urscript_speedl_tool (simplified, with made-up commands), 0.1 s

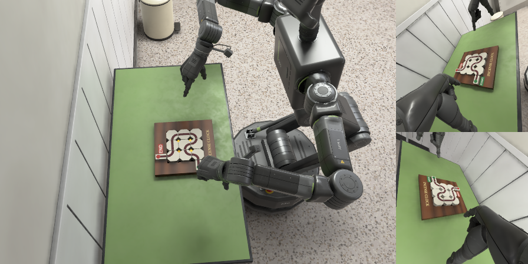R -6 1095 929, 0 100 0, -65 0 -76, 72, tips 15 -13 123, 15 105 124, 6 43 74, -10 41 66, -21 39 59. L 55 1094 534, 0 100 0, 75 0 -66, 72, tips 15 13 123, 15 -105 124, 7 -44 74, -10 -41 66, -22 -39 60. Camera 2027, 0 84 54, 100 -1 0

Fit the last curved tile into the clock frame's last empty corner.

halt
